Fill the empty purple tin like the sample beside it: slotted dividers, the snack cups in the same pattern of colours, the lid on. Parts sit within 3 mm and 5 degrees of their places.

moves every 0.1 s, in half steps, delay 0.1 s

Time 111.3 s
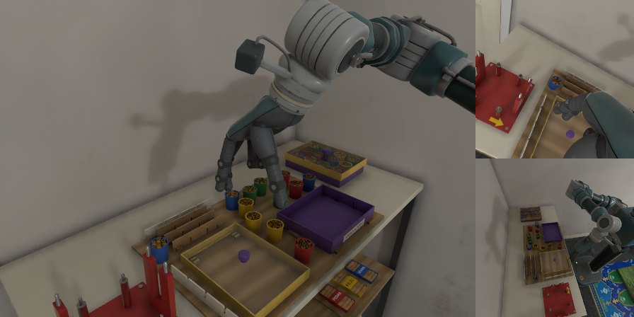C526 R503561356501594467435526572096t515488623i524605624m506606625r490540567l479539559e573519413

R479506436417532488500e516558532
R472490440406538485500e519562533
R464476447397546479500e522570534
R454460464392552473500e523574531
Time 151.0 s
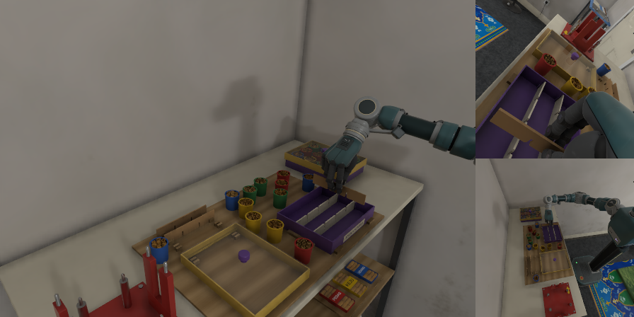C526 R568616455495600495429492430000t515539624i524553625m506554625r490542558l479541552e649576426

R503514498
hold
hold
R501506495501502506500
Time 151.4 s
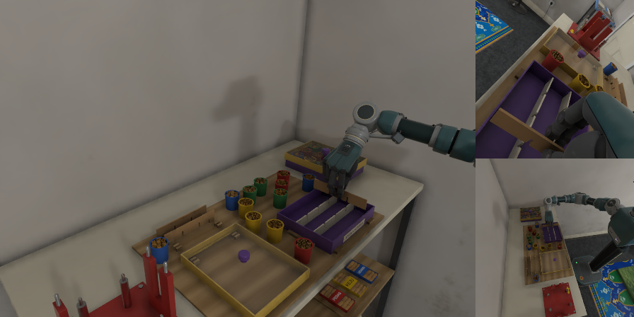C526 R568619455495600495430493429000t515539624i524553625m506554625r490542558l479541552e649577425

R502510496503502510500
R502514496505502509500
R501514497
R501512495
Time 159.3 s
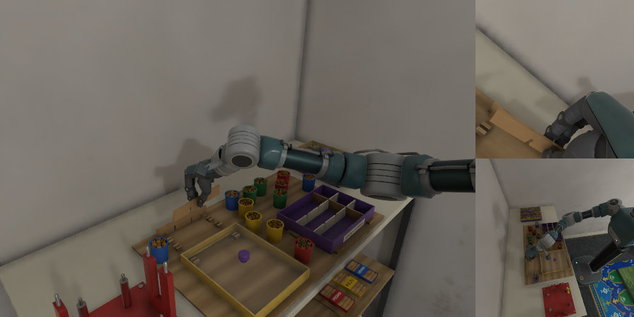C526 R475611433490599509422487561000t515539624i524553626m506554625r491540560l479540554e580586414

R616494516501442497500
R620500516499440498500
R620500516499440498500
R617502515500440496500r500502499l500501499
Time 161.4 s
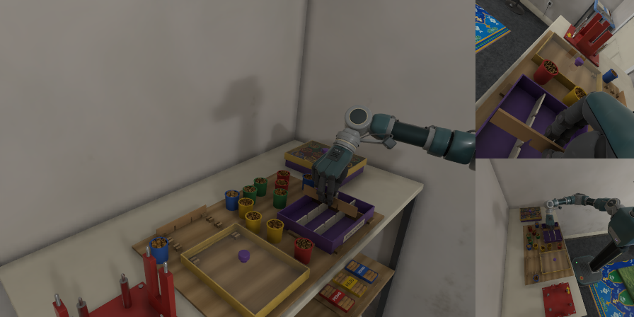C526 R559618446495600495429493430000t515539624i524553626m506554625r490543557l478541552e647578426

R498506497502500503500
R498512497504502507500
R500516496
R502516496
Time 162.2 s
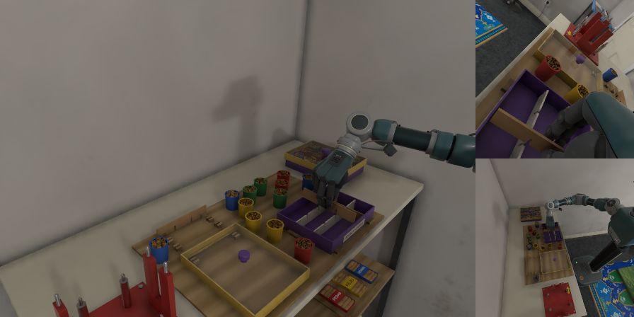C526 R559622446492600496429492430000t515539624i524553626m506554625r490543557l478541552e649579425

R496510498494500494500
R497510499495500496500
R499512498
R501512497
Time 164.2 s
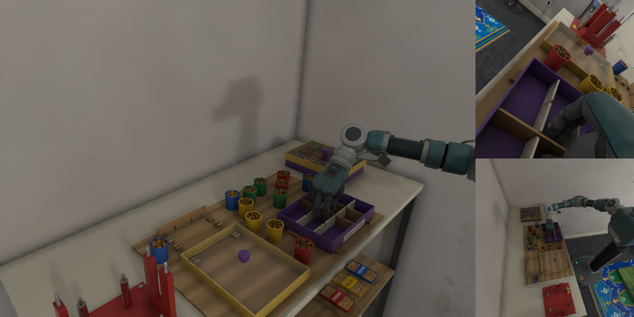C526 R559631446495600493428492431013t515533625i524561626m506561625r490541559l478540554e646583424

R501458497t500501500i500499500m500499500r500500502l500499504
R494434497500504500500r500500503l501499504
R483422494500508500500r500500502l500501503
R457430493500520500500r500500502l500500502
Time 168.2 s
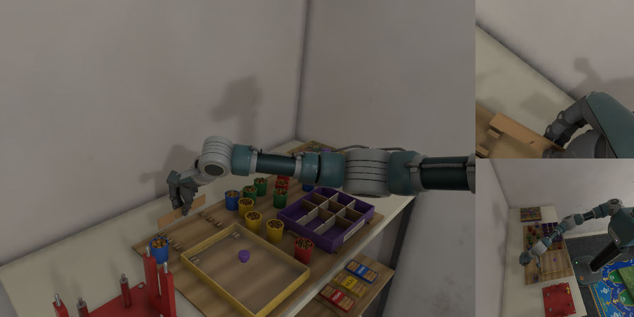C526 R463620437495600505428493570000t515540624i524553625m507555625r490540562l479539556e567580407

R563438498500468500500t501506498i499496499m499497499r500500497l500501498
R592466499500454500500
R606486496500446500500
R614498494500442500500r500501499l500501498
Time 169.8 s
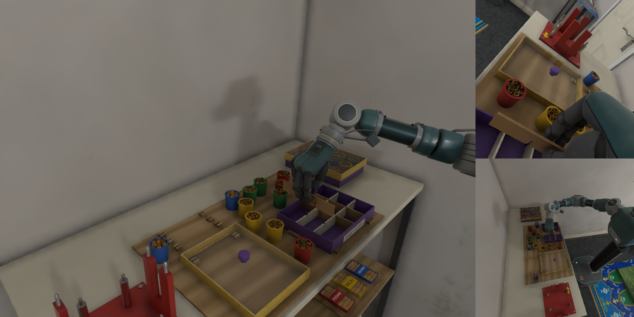C526 R544612436494600496423493436000t514539624i524553626m506555625r490542558l478541552e639579428

R527544496499486498500e505504497
R511532496499494498500
hold
R501502497
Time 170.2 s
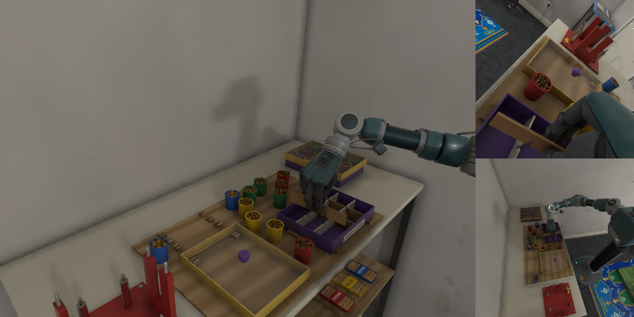C526 R550619436495600495430493429000t514539624i524553626m506555625r490542558l478541552e642579426

hold
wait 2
R500506496505508501500
R500512493507514505500
R503516494506510503500
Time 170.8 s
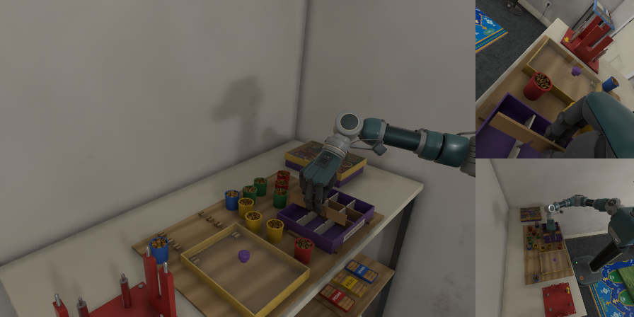C526 R550619436495600496428493431000t514539624i524553626m506555625r490542558l478541552e643579426

R502516496503504501500
R501512495
R502508492
R503506494499500498500
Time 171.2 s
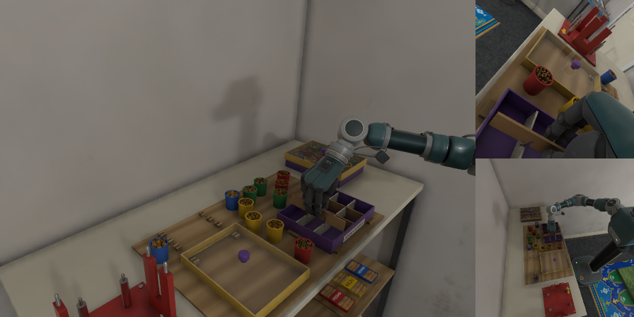C526 R550622436493600499425494434000t514539624i524553626m506555625r490542558l478541552e646580425

R501506497495500496500
R497510499494500494500
R496510498495500496500
R498512497
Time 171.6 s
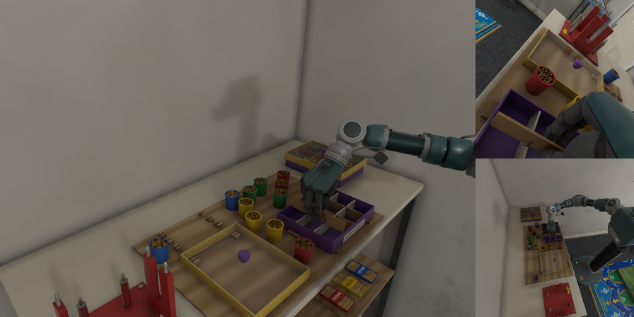C526 R550623436495600496425494434000t514539624i524553626m506555625r490542558l478541552e644581425

R500512496
R501508497
hold
hold
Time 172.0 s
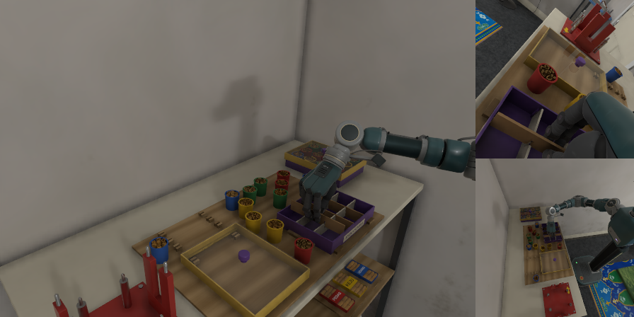C526 R550625436496600495425494434000t514539624i524553626m506555625r490542558l478541552e644582425

hold
R501512497
R501522497
R501528495
R500524496t501505499i499497499
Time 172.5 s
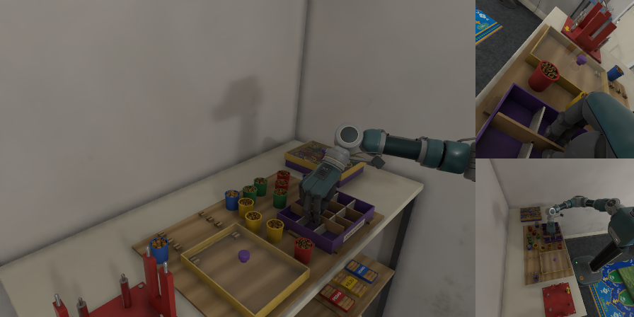C526 R550627436496600495425494434000t514539624i524553626m506555625r490542558l478541552e644582425

R501516497t500502500i500499500m500499500
R501508497t500499500i500501500m500501500
Rt500499500i500501500m500502500
Rt500498500i500502500m500502500
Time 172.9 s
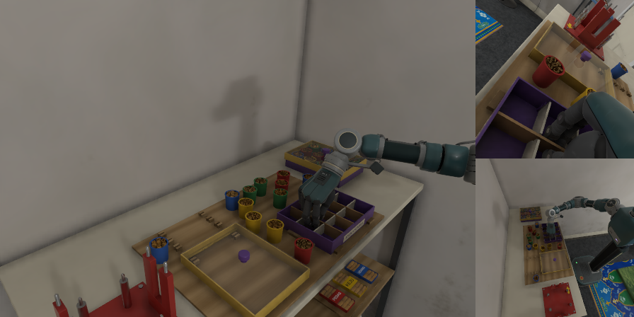C526 R550630436496600495425494434001t514539625i524554626m506555626r490542558l478541552e644583424

Rt500497500i500503500m500503500
Rt500494500i500507500m500506500r500500501l500499501
Rt501495500m500505500r500498503l501498503
Rr500499506l500499502
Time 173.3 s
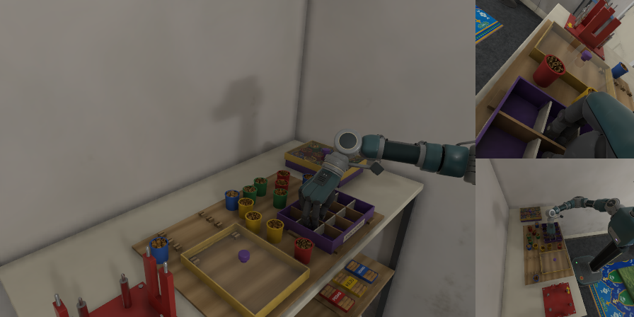C526 R550631436496600495425494434008t514535625i524557626m506559625r490542558l478541552e644584424

R500484496l500500502
R501460497m500499500r500500504l500500502
R495436503502506499500t500494500i500505500m500505500
R488426512501512497500t500489500i500511500m500510500r500500502
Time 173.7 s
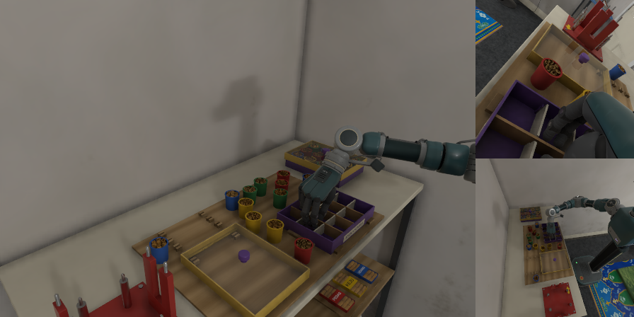C526 R550627436496600495425494434015t515532625i524562626m506562625r490540563l478540555e644582425

R472438532501526497500t500484500i500516500m500516500r500500502l500500502
R458462555501542497500t500485500i500515500m500515500
R449484567502552496500e458490515
R446494571502554496500l501500501
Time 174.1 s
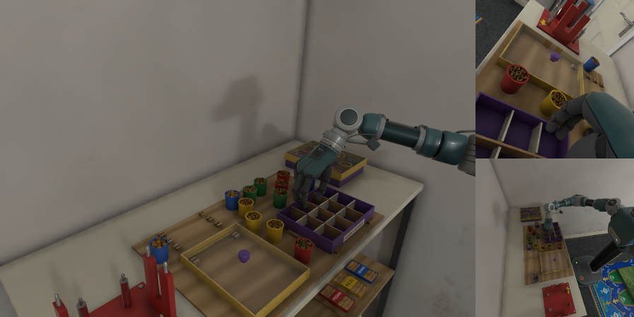C526 R545615443497600496414496449044t515518625i524577626m506577626r490540566l478540558e640579427

R448500570502554496500
R449504567503552498500l501500501
R458512555505544497500
R469520539503532498500l500499501
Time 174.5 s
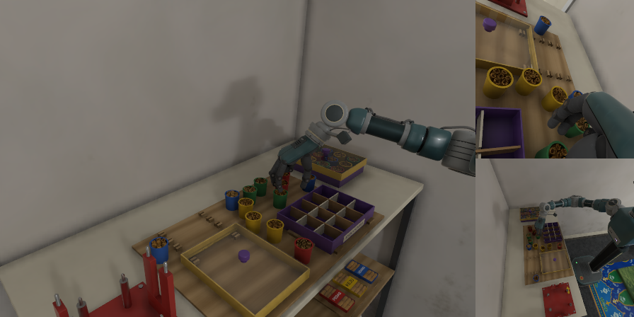C526 R534614458499600498401499484053t515513625i524581626m506581625r490540566l479540559e632578429

R483518519503518498500
R494510506502508499500
hold
hold
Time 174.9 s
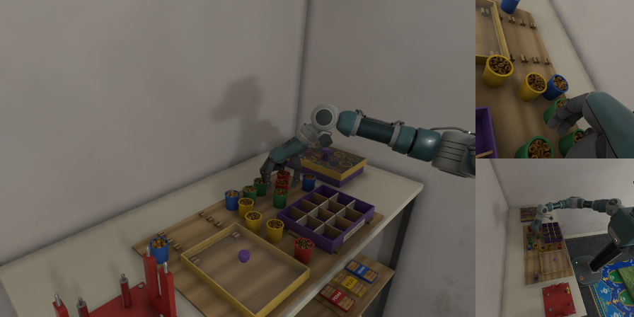C526 R529617464500600500400500500054t515513625i524581626m506581625r490540566l478539560e627579430

R503520494
R503538494t500503500i500497500m500497500
R503538494t500505500i500495500m500495500
R500522496i500494500m500495500
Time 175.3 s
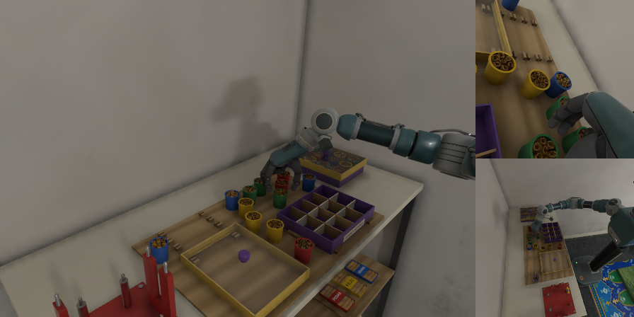C526 R530621464500600500400500500053t515513625i524580626m506581625r490540566l478539560e628580429

Rt500505500i500494500m500495500
R501502497t500504500i500493500m500495500
Rt500504500i500493500m500495500
R501496497t500504500i500493500m500495500
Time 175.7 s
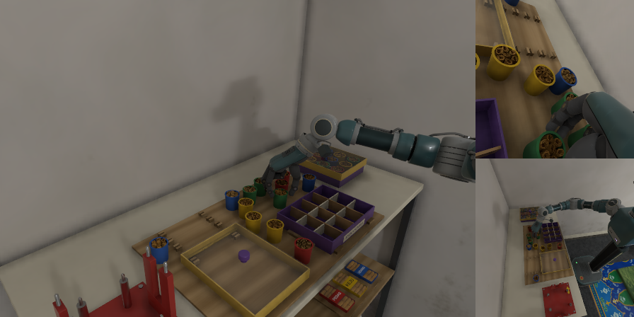C526 R529624463500600500400500500040t515519625i524573626m506574625r490540566l478539560e628581428

R501480497t500500499i500498500m501495500
R501458495t500502499i499496499m500499499
R506434494t501507499i499495499m500498499r500500499l501500499
R516422491t501511499i499495499r500500497l501500497
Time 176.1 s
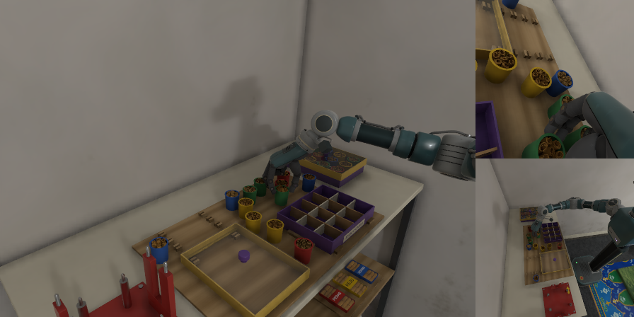C526 R530620464500600500400500500037t515518624i524569626m506570626r490540566l478539560e628580429

R540426486e532466507
R569446479t501509499i499494499m500497499r500500497
R598470473r500500497l501501497
R614490469500500500500
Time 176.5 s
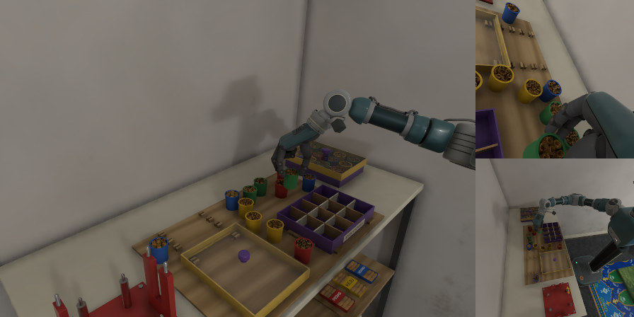C526 R537606462500600500400500500035t515520624i524569626m506571625r490540563l479539557e636573430

R617500467r500500497
R617502467r500500497l500501498
R613504467
R607508470
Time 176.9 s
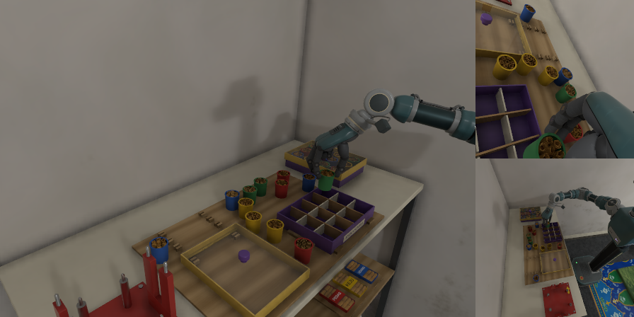C526 R562605456500600500400500500035t515520624i524569626m506570625r490540560l479540554e660566423

R589518474502498499500r500501499l500501499
R567530480
R539540487499500498500
R519544493r500501499
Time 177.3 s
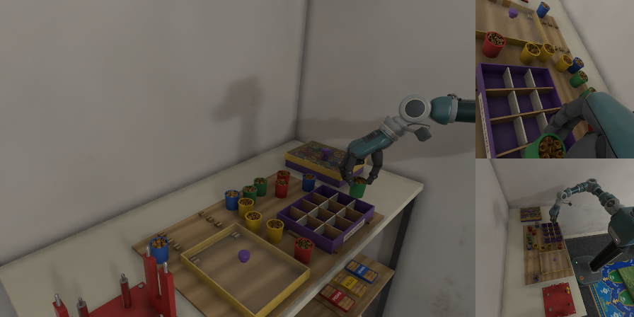C526 R580608451500600501400500500035t515520624i524569626m506570625r490541558l479541552e677551414

R507530496
R502512496
hold
hold
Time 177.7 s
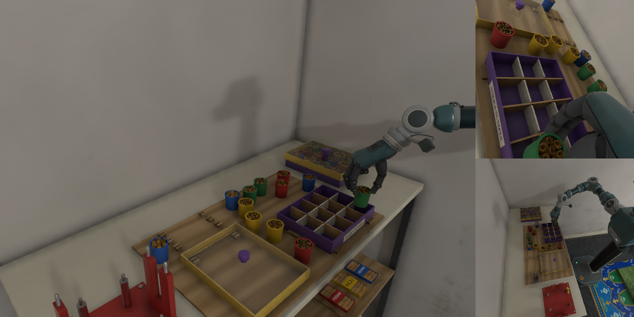C526 R583614451500600500400500500035t515520624i524569626m506570625r490541558l479541552e678550413

hold
hold
R498502497
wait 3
R498520497497500499500
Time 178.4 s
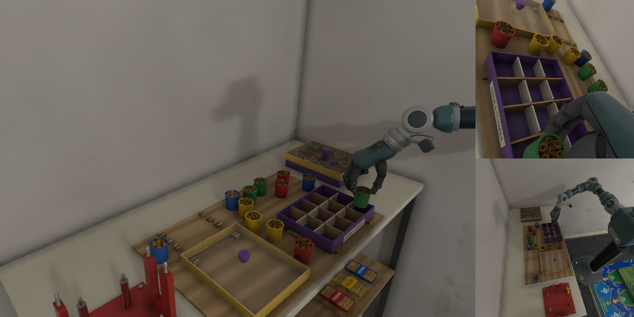C526 R583614451500600500400500500035t515520624i524569626m506570625r490541558l479541552e678550413

R497538495494500497500
R497546495494500497500
R498538497t500506499i500496499m500498500r500501500
R500526496t500502500i500499500m500499500
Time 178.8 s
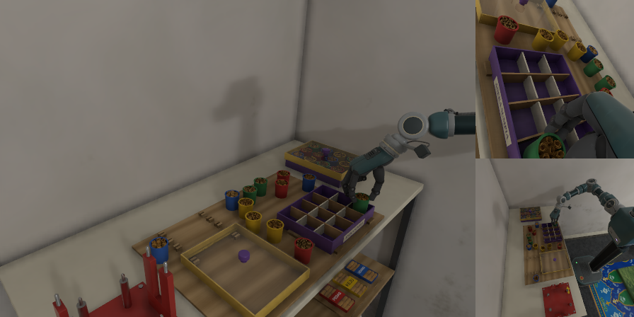C526 R583620450502600496400502500035t515520624i524569626m506570625r490541558l479541552e676554415

R501512495t500499500i500501500m500501500r500499500
R500504496t500499500i500501500m500501500r500499500
Rt500498500i500502500m500502500
Rt500498500i500503500m500503500
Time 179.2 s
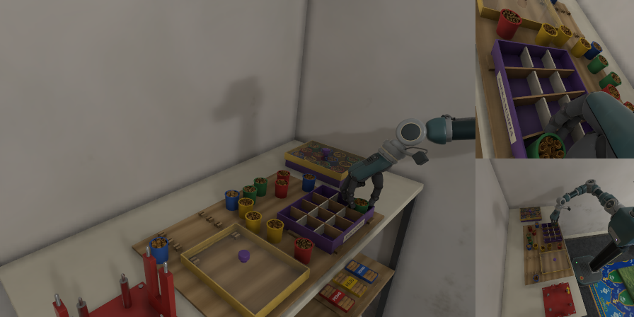C526 R583624450502600496400502500038t514518625i524570626m506572625r490541558l479541552e676555415

Rt500495500i499507500m500506500r500500501l500499501
Rt501494500i499510499m500507500r500500502l500500503
R501498497t501495500r500499506
R497480499i500504499m500503500l500499503
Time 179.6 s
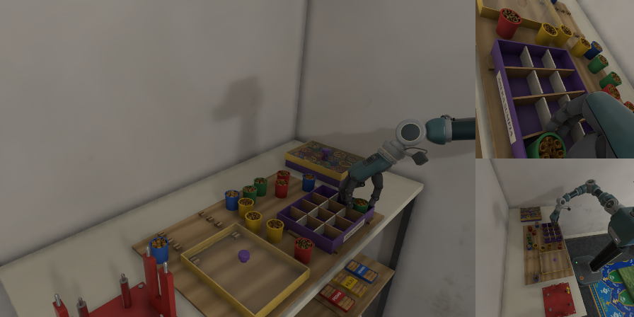C526 R582624450502600496400502500047t514516624i524577626m506577626r490541559l478541553e676555415

R492458507t501500500l500499502
R477452527t500501500m500501500r500500502
R460462551501500502500r500500502l500500502
R445480572503500501500e426566543
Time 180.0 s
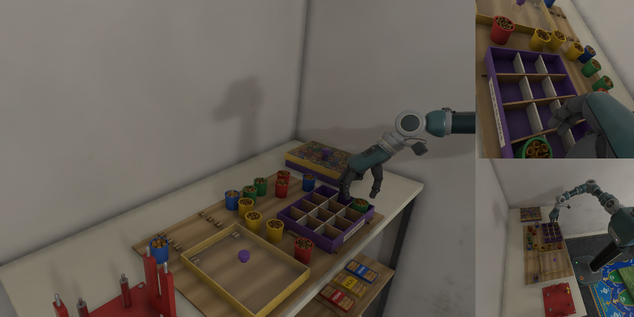C526 R581617453502600497400501500053t515513625i523581625m506580626r490540564l478540556e675556416

R435492584
R431498589503500501500l501499502
R433502588503502501500
R441502578
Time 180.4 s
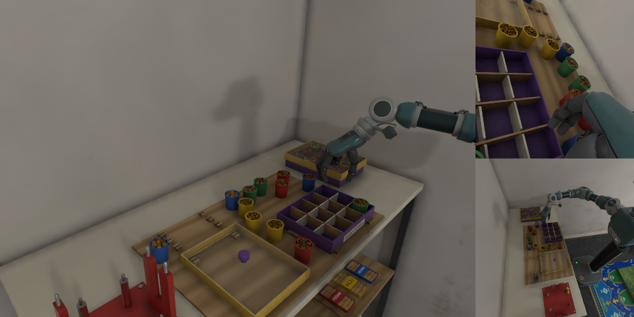C526 R567614470501600497400501499053t515513625i523581625m506581626r490540565l478540558e658568424

R449506567504500500500
R463514547
R474522531
R488518516
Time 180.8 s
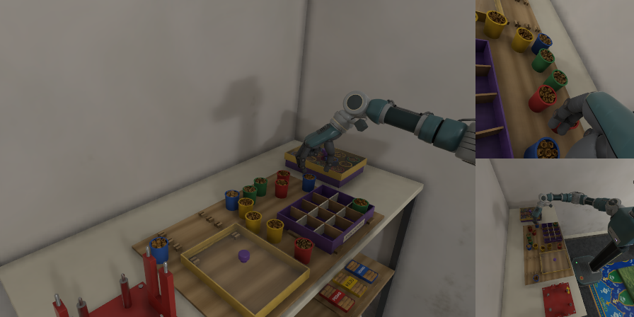C526 R556615485501600499400501500053t515513625i523581625m506581626r490540566l479539559e639573430

hold
hold
hold
hold
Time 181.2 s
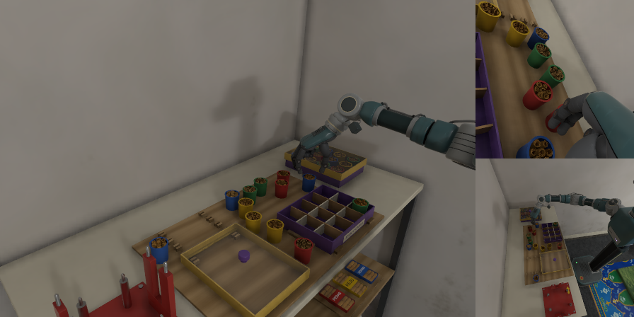C526 R554617488501600499400501500053t515513625i523581625m506581626r490540566l479539559e635574430

hold
R500518496
R502534496t500503500i500497500m500497500
R502534496t500505500i500495500m500495500
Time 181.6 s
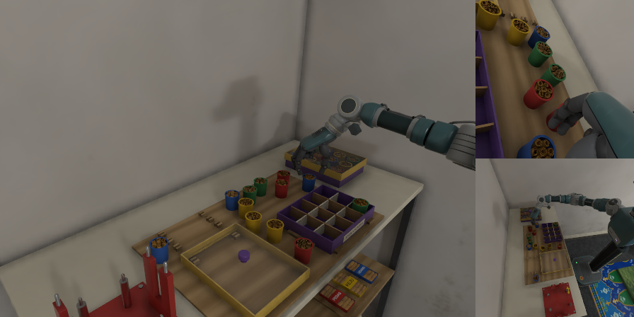C526 R554620488501600500400501500053t515513625i523581625m506581626r490540566l479539559e635575430

R502520496m500495500
R500508496t500505500i500495500m500495500
Rt500504500i500495500m500495500
Rt500504500i500495500m500495500
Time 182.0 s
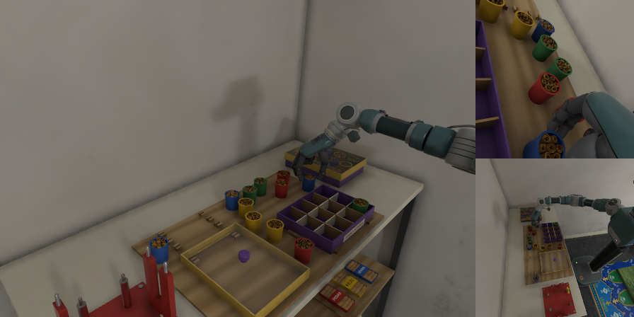C526 R554624488501600499400501500041t515518625i523575625m506574626r490540566l479539559e635577429

R501496495t500504500i500495500m500495500
R501480495t500499500i500495500m500499500
R501460495t500505499i500499500m500498499
R502436492501500502500t500509498i500499499m500497498r500500498l500500498
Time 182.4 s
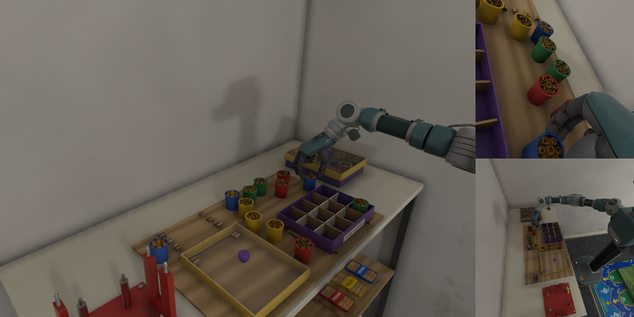C526 R554621488501600500400501500038t515518625i524570626m506571626r490540566l479539559e635576429

R505424485r500500497e499468510
R513428462t501509499i500496499m500495499l501500497
R522442439t501507499r500500497
R533468414r500500497l501500498
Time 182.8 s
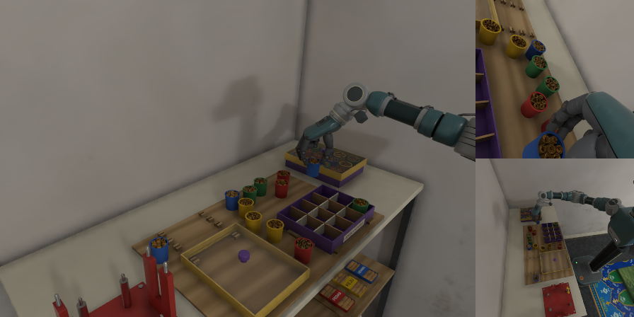C526 R556607483500600500400500500036t515521624i524572625m506571625r491540563l479539557e640571430

R540488398l500500498
R544500389500500500500t500508499r500500497l500500498
R543502387
R541506391i499497500r499501498l500501498
